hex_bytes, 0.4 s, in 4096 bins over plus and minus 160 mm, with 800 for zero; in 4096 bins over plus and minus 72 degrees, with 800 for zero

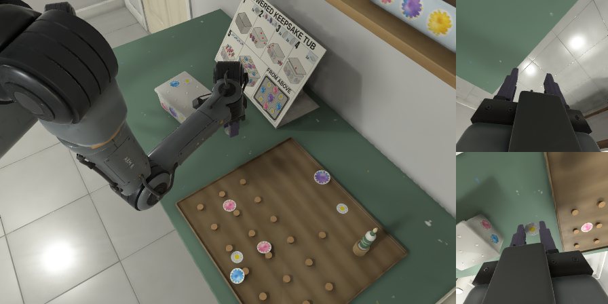R -2 807 681, 1 100 2, 43 1 -90, 31. L -471 768 882, 0 100 1, -43 1 -90, 56. Base. Camera 923, -1 81 59, 100 1 0

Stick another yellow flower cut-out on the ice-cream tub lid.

5BC2AE7557F17F173AB4980080080080080080068B800800800
